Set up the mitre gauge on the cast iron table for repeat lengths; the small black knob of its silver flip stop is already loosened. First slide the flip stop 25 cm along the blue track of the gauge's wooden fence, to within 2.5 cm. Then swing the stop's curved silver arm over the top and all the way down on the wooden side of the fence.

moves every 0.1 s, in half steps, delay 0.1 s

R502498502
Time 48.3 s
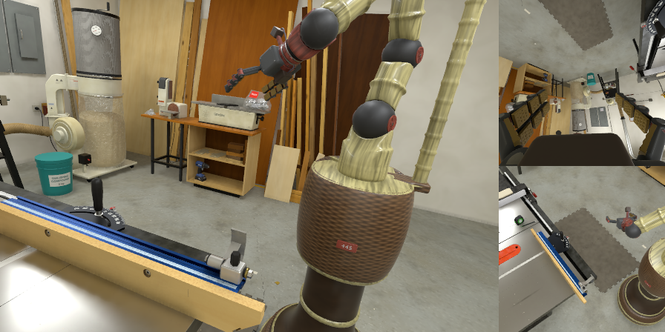C518 R499511461448558563421496438132e605416474

R502500500
R503508495497500497500
R506524483489502494500
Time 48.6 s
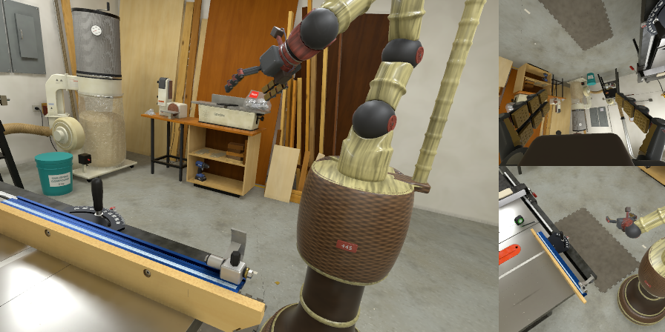C518 R500511461448558563421496438132e604416473

R507542467484504490500
R511560451476506487500
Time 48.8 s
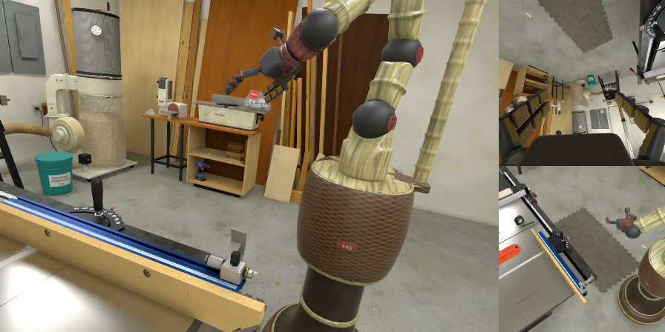C518 R500513459449561561421495439132e604416473

R517574434469508483500
R522584419463510482500
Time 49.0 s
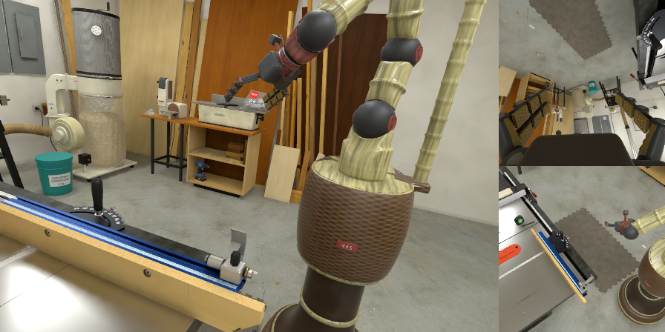C518 R501519454453567558420494441132e601416470

R528592402458512478500
R531596386454516477500
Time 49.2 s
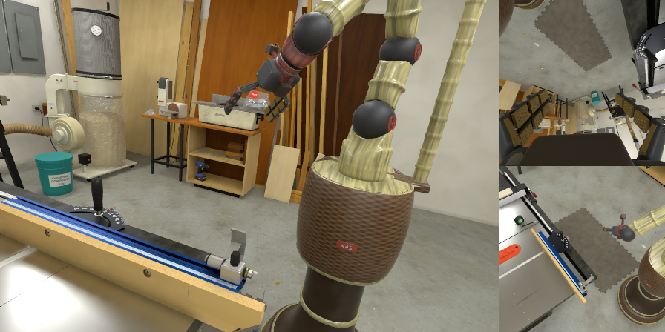C518 R503527446459576551417492445132e597416467

R532594372449520479500
R531590361445524480500
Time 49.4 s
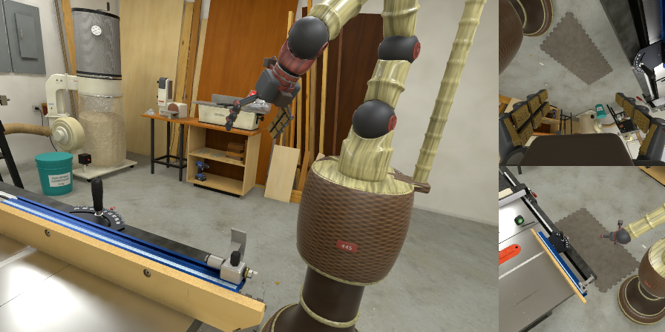C518 R505537435468586541413491451132e592417462

R528584353445528480500
R523574349445532482500
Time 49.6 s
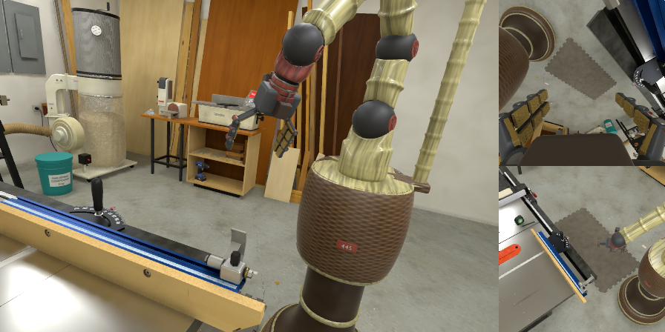C518 R509549417479595524408488464132e584420455

R515566350446534484500
R505556356448536486500
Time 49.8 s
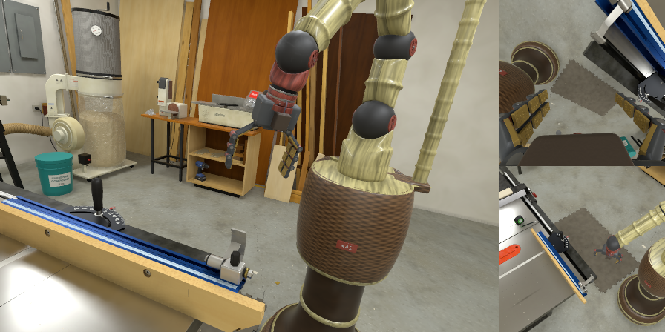C518 R511557401486599509403488477132e579423449

R497548364452538487500
R488540377455540490500
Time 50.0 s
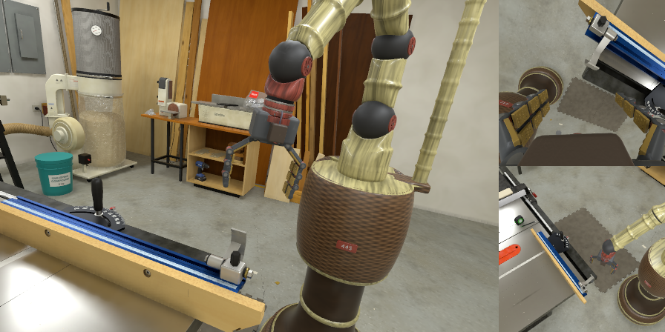C518 R511563387490599495401490492132e574426444

R481536391461538493500
R477530409466536495500
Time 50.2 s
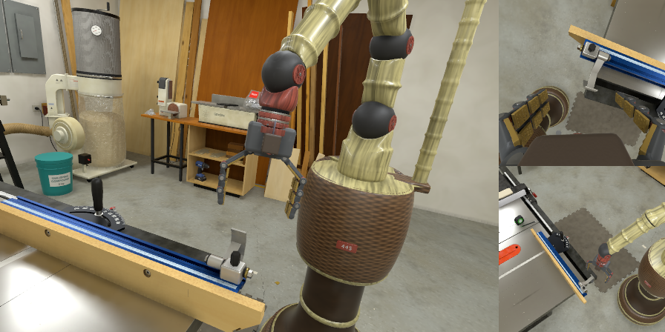C518 R509567375492598482401493508132e570429440

R475524427472532496500
R478520442478528499500
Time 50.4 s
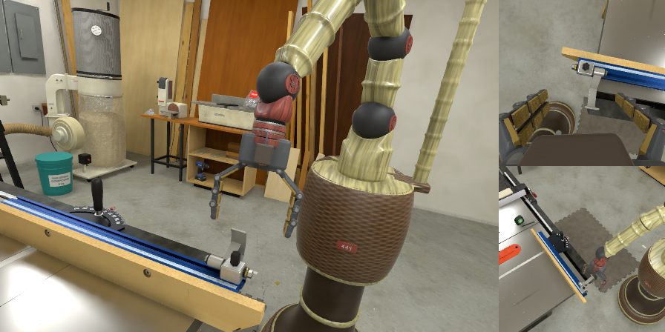C518 R506571366491596474402496521132e567432436

R481516457482524500500
R486510470488518499500
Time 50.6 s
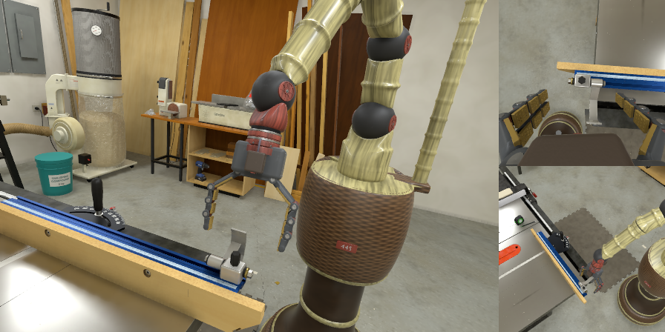C518 R504573360488594469405498530132e565434434

R491504484492510500500
hold
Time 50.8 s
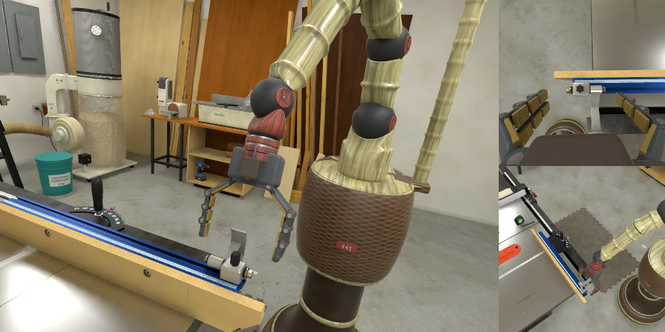C518 R502574357487593466407500536132e564435433

hold
hold
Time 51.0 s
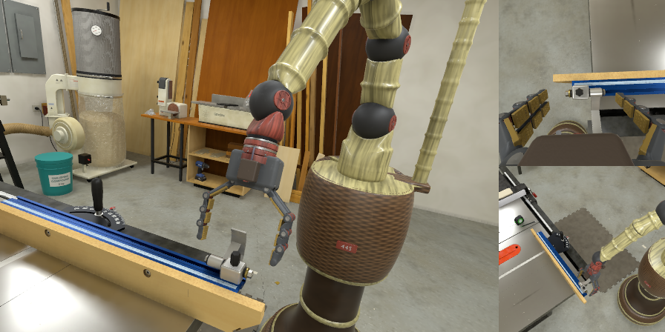C518 R502575357486593465407500537132e564435433

hold
hold
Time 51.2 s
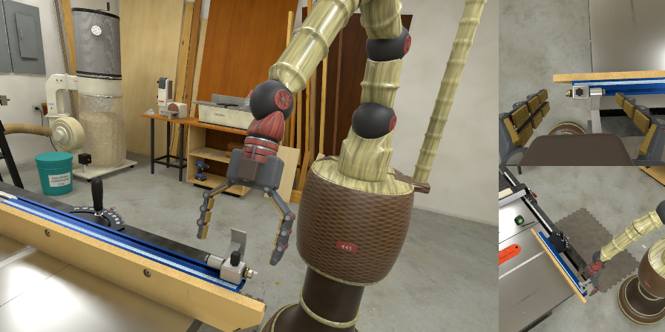C518 R502574357486593465407500536132e564435433

hold
R502496502
R503494503
hold
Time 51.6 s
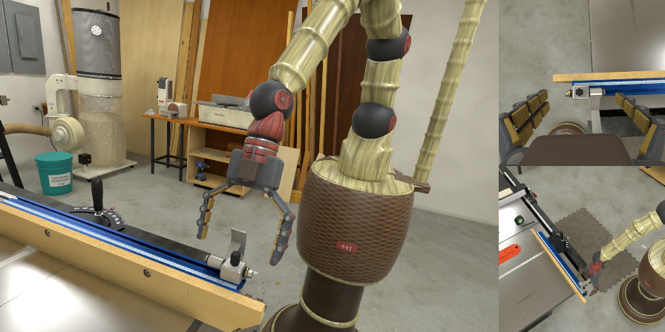C518 R502574357486593465407500536132e564435433

R503494503
hold
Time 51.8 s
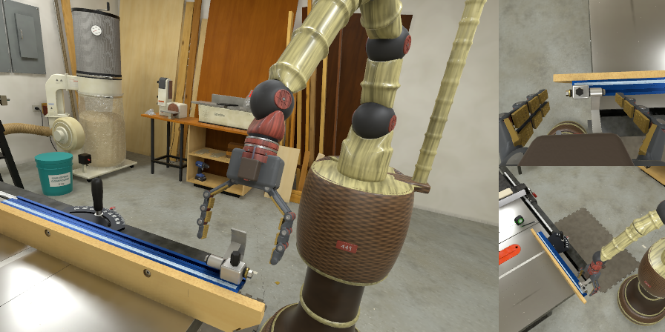C518 R502574357486593465407500536132e564435433

hold
hold
R494510501500500500460
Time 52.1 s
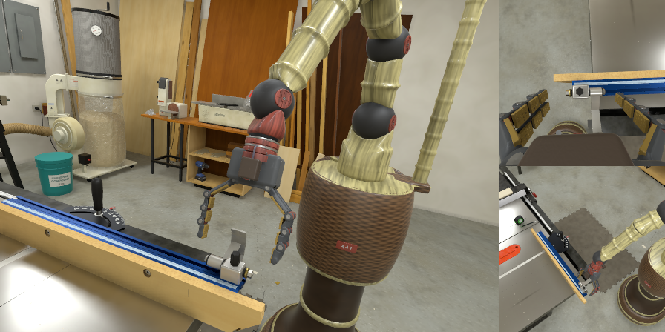C518 R502574357486593465407500536132e564435433

R485522501500500500460
R488526499500500500460
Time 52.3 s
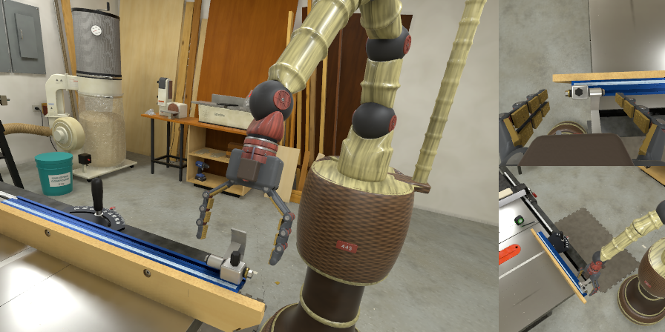C518 R501577357486593466407500536132e563437432

R492516498
R500506500
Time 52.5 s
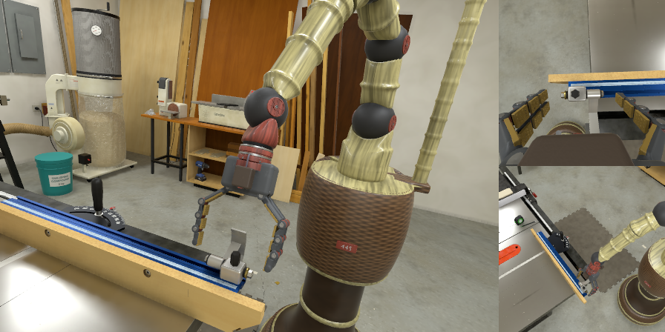C518 R500579357486593465407500536132e561438431

R502500502
R492496507
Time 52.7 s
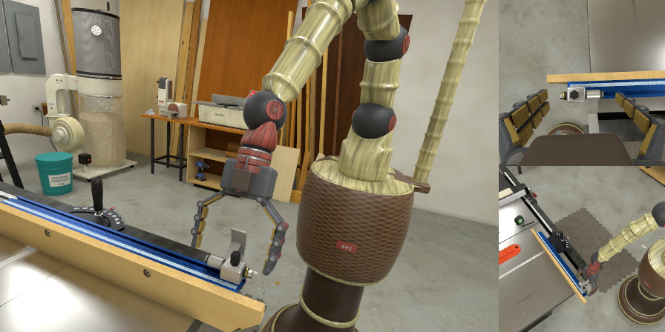C518 R500579357486593465407500536132e561439431

R477498511
R455498519498500500460
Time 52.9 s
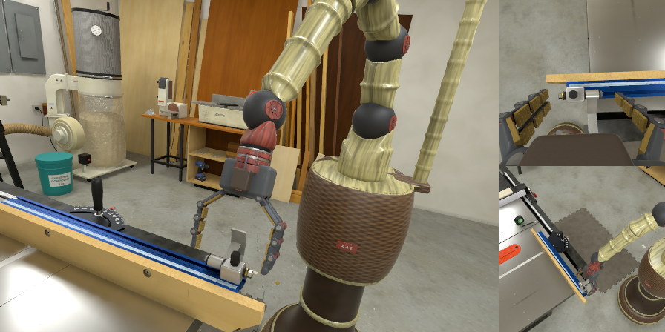C518 R498579358486593465407500536123e560439431

R437498525498500500464
R419498531498502502500
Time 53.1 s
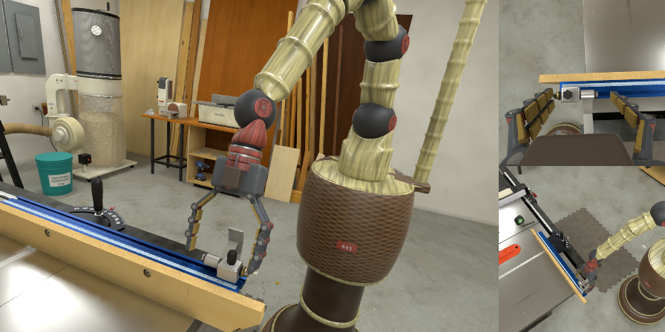C518 R493579359487593464407500536113e559440432

R410502535
R406504537
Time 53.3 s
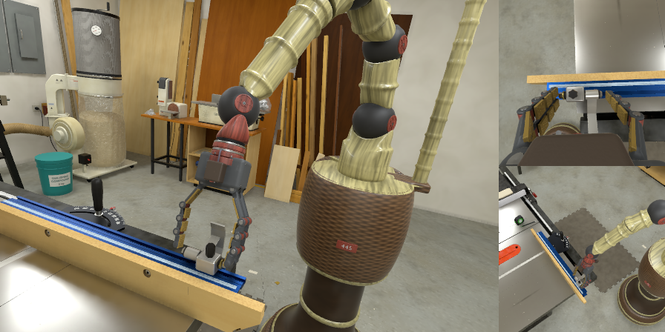C518 R483578363487592463407501536094e553442434

R404504538499500504500
R404506538
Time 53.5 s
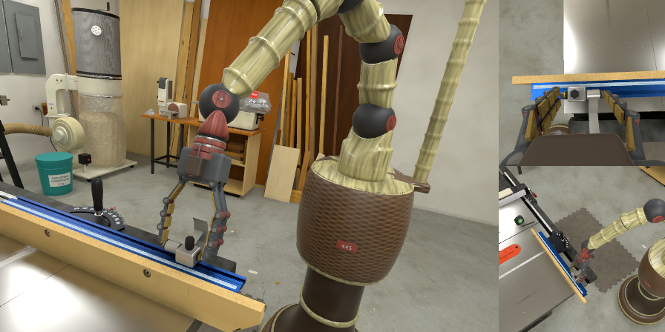C518 R475578366488592463407502536093e550443435

R406506537499502506500
R408506537
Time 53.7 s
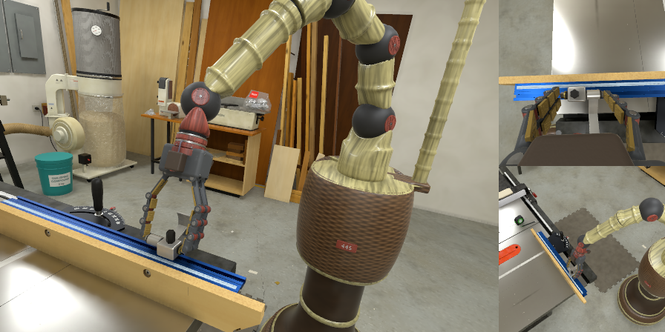C518 R463578371487592462407502536093e542448437

R410506535
R419504533499502504500
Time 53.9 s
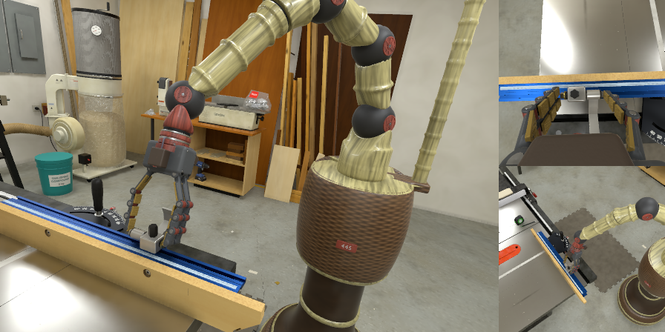C518 R454579375486591462407501536093e537451439

R430502528
R450502522
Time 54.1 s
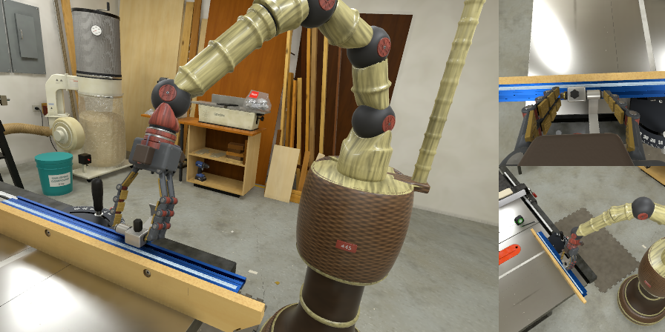C518 R448579377486591461407501536093e535452439

R468502513
R486502507
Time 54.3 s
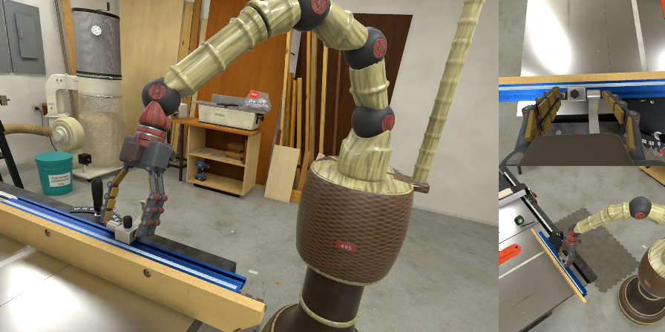C518 R442579379486591461407501536093e531455441

R497502503
hold
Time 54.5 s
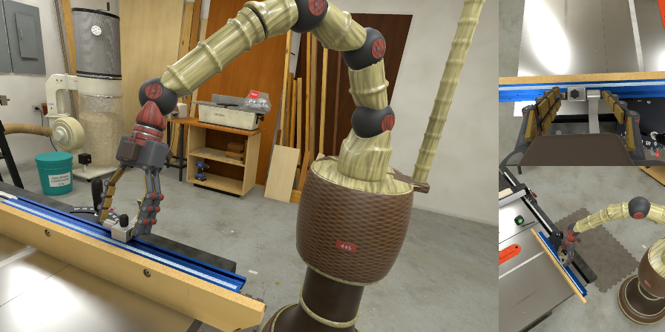C518 R441579380485591461407501536093e531455441

hold
R504502501500500500510
R504502501500500500508
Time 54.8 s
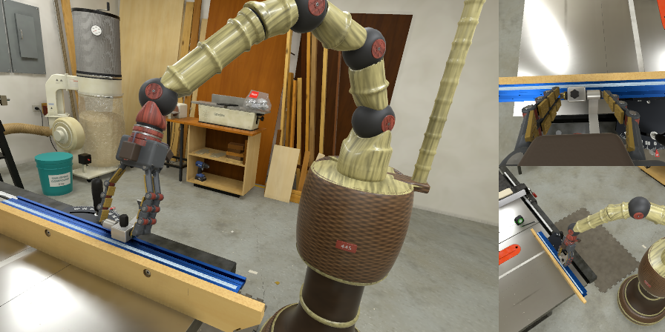C518 R441579380485591461407501536093e531455441

hold
hold
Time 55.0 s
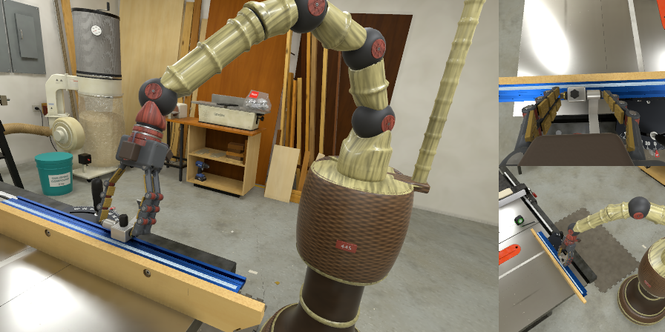C518 R441579380485591461407501536093e530455441

hold
hold
